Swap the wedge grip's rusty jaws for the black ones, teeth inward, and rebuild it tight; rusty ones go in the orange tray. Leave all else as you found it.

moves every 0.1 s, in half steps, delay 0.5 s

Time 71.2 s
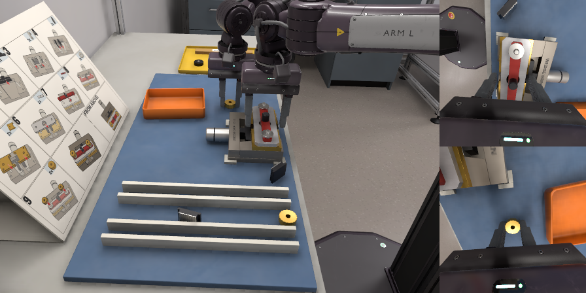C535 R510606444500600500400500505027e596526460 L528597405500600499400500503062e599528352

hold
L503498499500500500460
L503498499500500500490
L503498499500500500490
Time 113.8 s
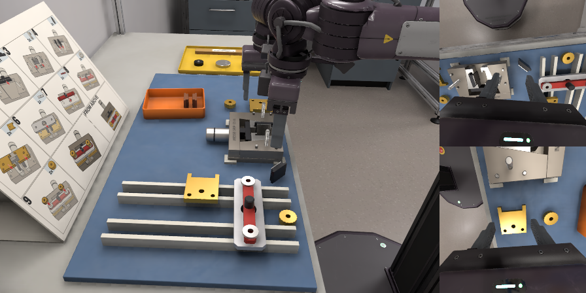C535 R530601444500600500400500504070e617530462 L531589381500600501468501405052e613530348

hold
L504500502
hold
hold
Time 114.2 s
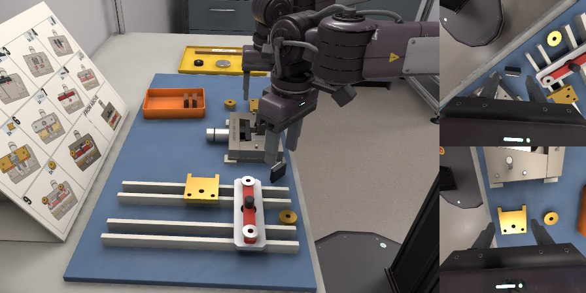C535 R530601444500600500400500504070e617530462 L531595375500600500428500431052e613530344

L500498500
L499498502
L498498504
hold
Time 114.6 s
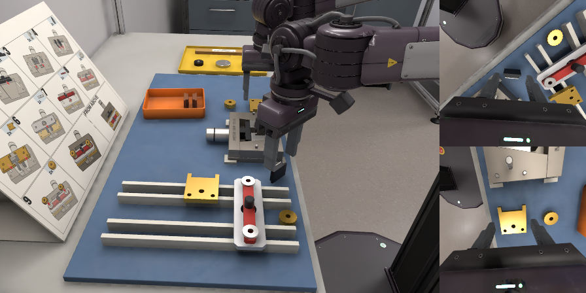C535 R530601444500600500400500504070e617530462 L532596374500600500428500431052e612530344

hold
hold
R502514501 L504514500
R501528503 L504528500
R499528502502500501500 L503526499
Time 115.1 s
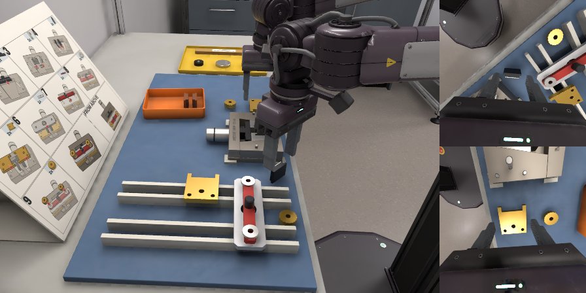C535 R530601444500600500400500504070e617530462 L531596375500600500428500431052e612530344

R500520500 L502520501
L502510501
R504502500 Le491498492
L503498499
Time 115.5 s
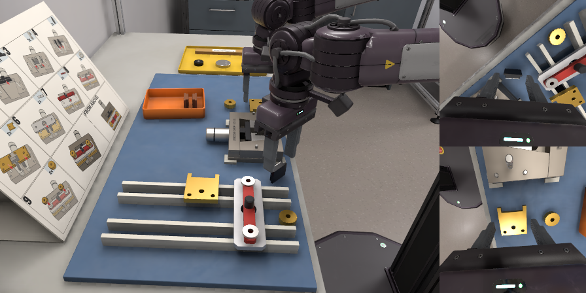C535 R530604444500600500400500504070e616530463 L531599375500600500428500431052e611530342

R502500501499500502460 L503500499500500500460
R500498500499500502460 L502500501500500500460
R500498500500500500460 L502498501500500500460
hold
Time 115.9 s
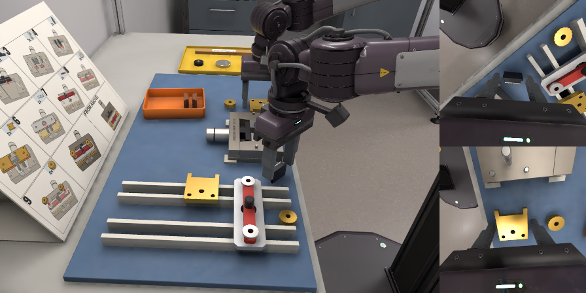C535 R530607444500600500400500504070e615530464 L531602375500600500428500431052e610529340

R503498499500500500460
R503498499500500500490 L502498501499500502460
R503498499500500500490 L502498501499500502490
R502498501500500500490 L503498499500500500490
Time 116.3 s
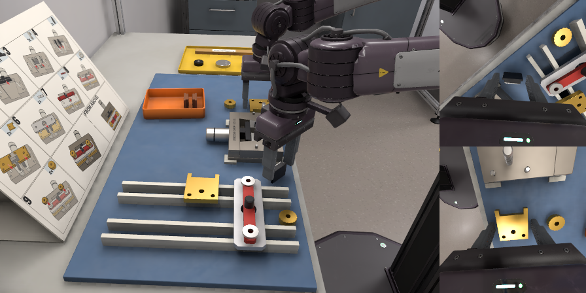C535 R530607444499600500400499504068e615530464 L531602375500600500428500431052e609529340

L503498499500500500490
hold
hold
hold
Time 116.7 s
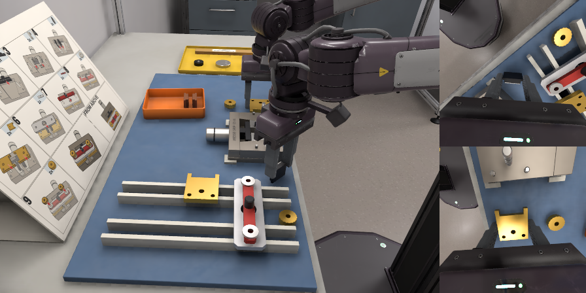C535 R530607444499600500400499504058e615530464 L531602375500600500428500431039e609529339

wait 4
L502498501
hold
hold
L502482501
L502462501500502500500
L503452503500508500500
L503448503500516500500
L501452509500536500500
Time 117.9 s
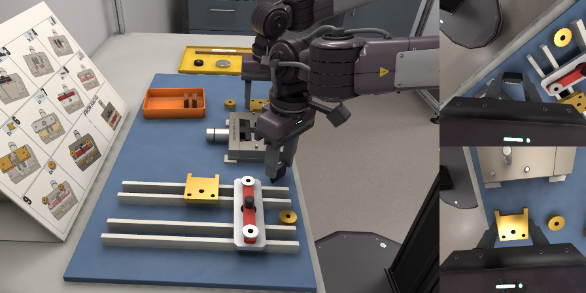C535 R530607444499600500400499504058e615530464 L532602375500600500428500431039e610529339

L499458519498556499500
L495464533498572499500
L494468541500580500500
L494476541500566500500
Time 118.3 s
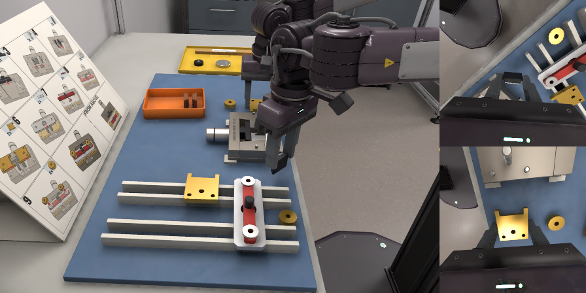C535 R530607444499600500400499504058e615530464 L532594375499600500425500434039e612530345

R503498499 L494482539500544500500
L493484552500524500500
L490484565
L491494563
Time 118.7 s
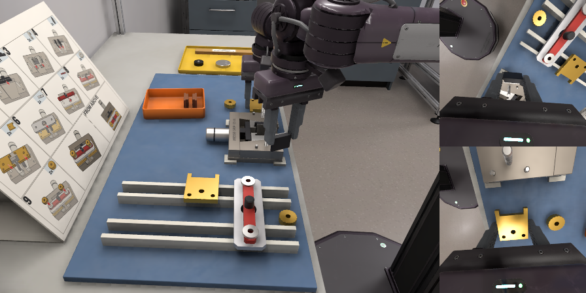C535 R530607444499600500400499504058e615530464 L531585381500600500403500475039e609529354

L494510550
L497530527
L500544511
L502546501
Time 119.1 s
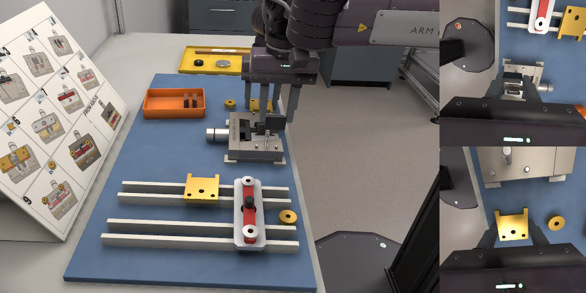C535 R530607444499600500400499504058e616530464 L529581392500600500400500505039e604528359

L503538499
L503518499
L503504499
hold
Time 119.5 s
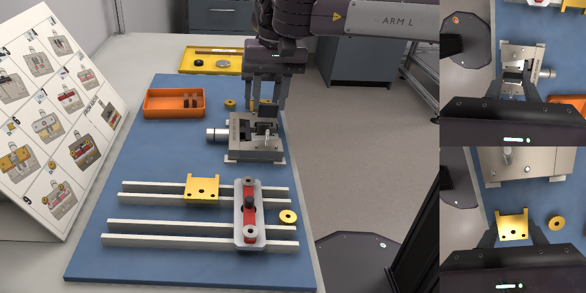C535 R530607444499600500400499504058e616530464 L528586401500600499400500504039e597528355

hold
hold
hold
hold
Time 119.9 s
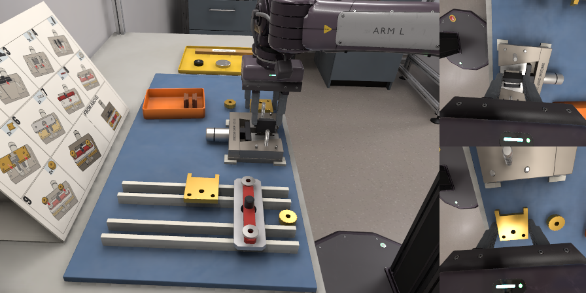C535 R530607444499600500400499504058e616530464 L528593401500600500400500504039e595528351

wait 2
L503502499
L503508499e501500498
L503510499500498500500
L503510499
L503514499
L503520499
L501518498
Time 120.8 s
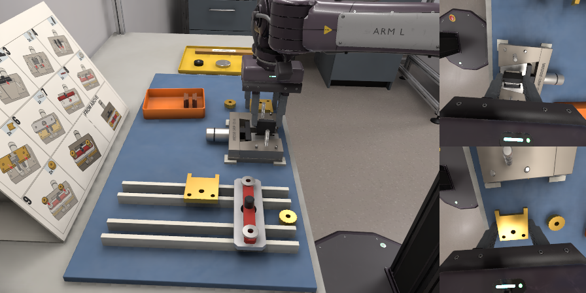C535 R530607444499600500400499504058e616530464 L527594401500600500400500504039e595528350

L501512498
hold
hold
hold
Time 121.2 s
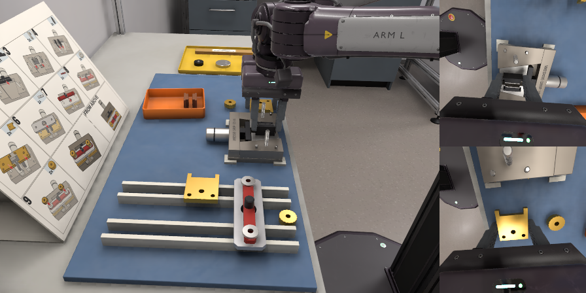C535 R530607444499600500400499504058e616530464 L528598401500600500400500503039e594527349

L503500499
L503500499500500500510
hold
hold
hold
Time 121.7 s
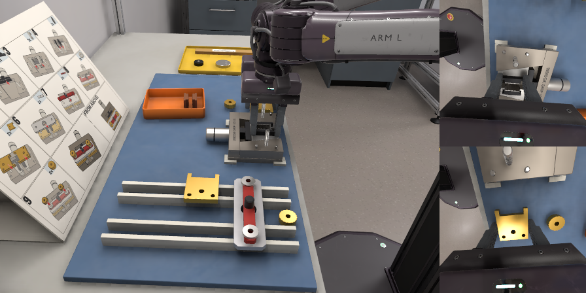C535 R530607444499600500400499504058e616530464 L528599401500600500400500503039e593527348

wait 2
L502488501
L502468501
L500456496500500500521
L493450486
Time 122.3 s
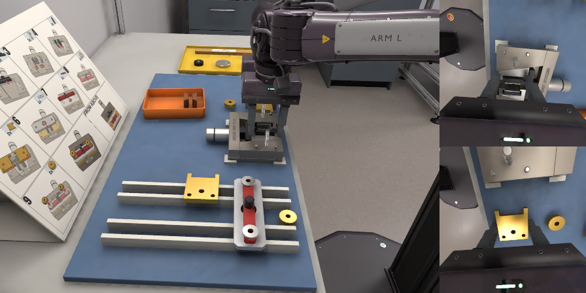C535 R530607444499600500400499504058e616530464 L528599401500600500400500503049e593527348

R502488501 L479458467
R503470499 L461476444
R501452487 L445490425
R499436471 L435500407
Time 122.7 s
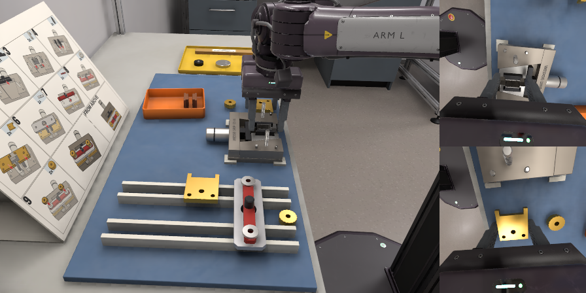C535 R530607444499600500400499504058e616530464 L527594401500600500400500503049e595528350

R498428447 L430506399
R498430423 L429506396
R498438412 L434508405
R498450417 L445516420
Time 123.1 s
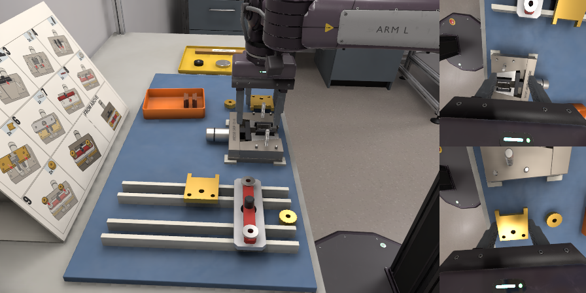C535 R530602443499600500400499504058e617530463 L519588390500600500400500503070e594527353

R499470435 L461524444
R500494454 L479528472
R502514475 L494522489
R502526490 L501508498499502502500
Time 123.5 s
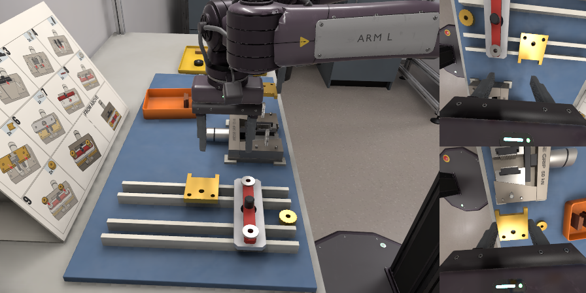C535 R529587428499600500400499504058e614530459 L502590368500600500400500503070e581523345

R503522499
hold
R502500501
R502498501
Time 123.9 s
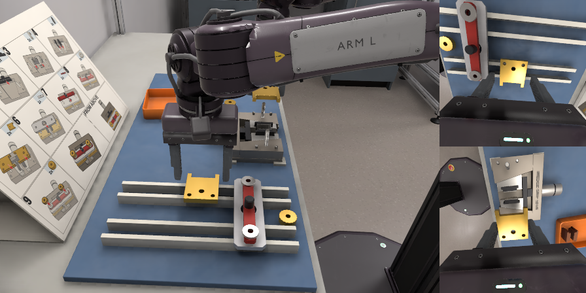C535 R528585417500600501400500504058e610529457 L496596360501600500400501503070e575520339

hold
hold
hold
L505498504
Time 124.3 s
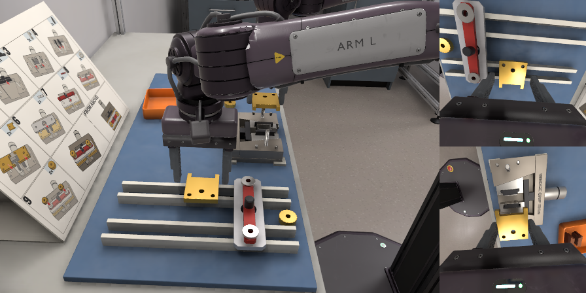C535 R528589416500600500400500504058e609529457 L496596360500600500400500504070e575519338

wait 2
L502496501
hold
R503498503 L502500501
R503502503500498500500 L502514501
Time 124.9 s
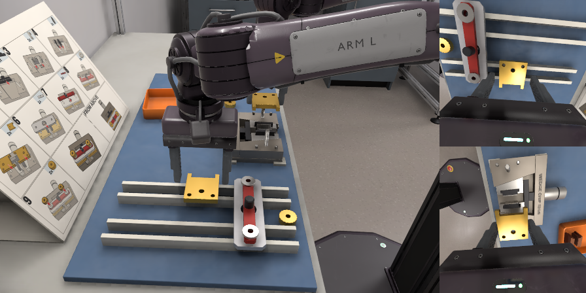C535 R528589416500600500400500504058e609529457 L496596360500600500400500504070e575520339

R501506503 L502526501500498500500
R501510503 L502524501
R501514503 L503518499
R502518501 L504508500
R504522502
R504524502
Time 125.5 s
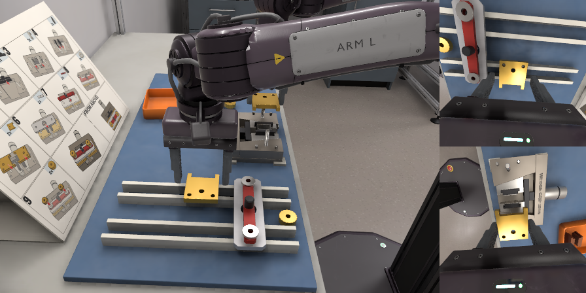C535 R528589417500600500400500503058e609529457 L496598360500600500400500504070e575519338

R502524501
R502518501 L502498501
R502514501
hold
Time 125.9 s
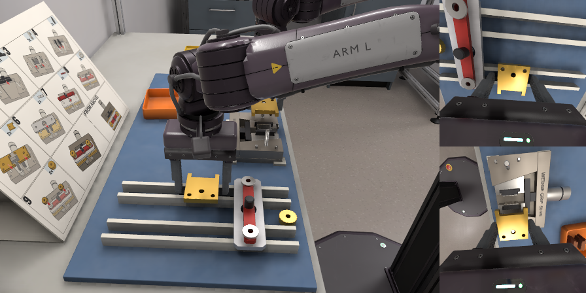C535 R528594417500600500400500503058e609529457 L496602360500600500400500503070e574519338

hold
hold
L502498501500500500460
L502498501500500500460
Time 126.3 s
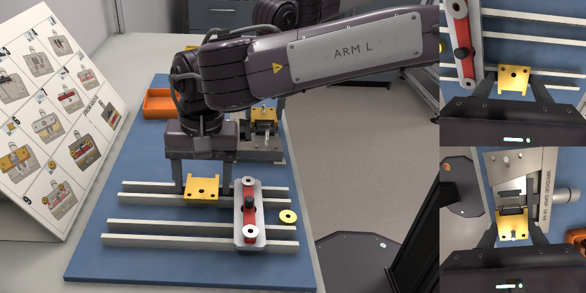C535 R528599417500600500400500503058e608529458 L496602360500600500400500503070e574519338

L504498502500500500460
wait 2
L502496501500500500460
L502496501500500500490
L502496501500500500490
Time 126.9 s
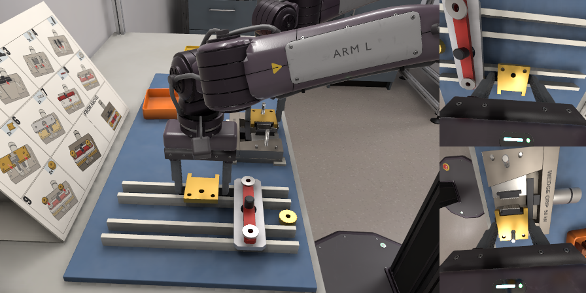C535 R528599417499600500400499503058e608529458 L496602360500600500400500503070e574519338

L502496501500500500490
hold
hold
hold
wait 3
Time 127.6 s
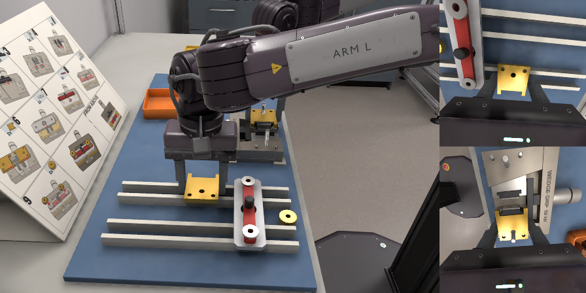C535 R528599417499600500400499503058e608529458 L496602360500600500400500503058e574519338

L503496503
hold
hold
hold
R503502503498500499510 L502496501
R503502503498500499509
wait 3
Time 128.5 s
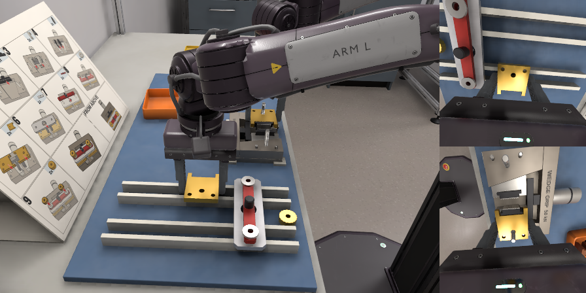C535 R528599417499600500400499503058e608529458 L496602360500600500400500503058e574519338

R504500502
R504490502500500500500
R504472502
R500456504500500500475 L504486502
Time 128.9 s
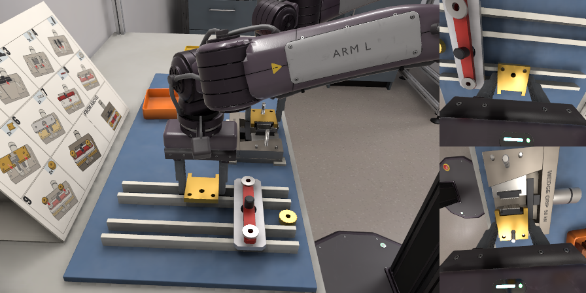C535 R528599417499600500400499503067e608529458 L496602360500600500400500503058e574519338

R497448507 L504470502
R487456521 L515458517
R475474539 L535452541
R462496560500502500500 L557454565
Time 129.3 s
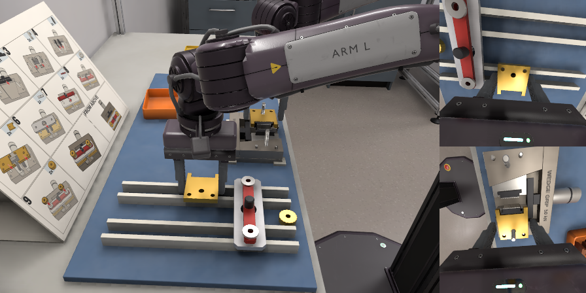C535 R528597417500600500400500503067e609529457 L496602360500600500400500503058e574519338

R449516580 L573460583
R444528587 L581466595
R449534580499502502500 L583466596
R461536562 L576474587
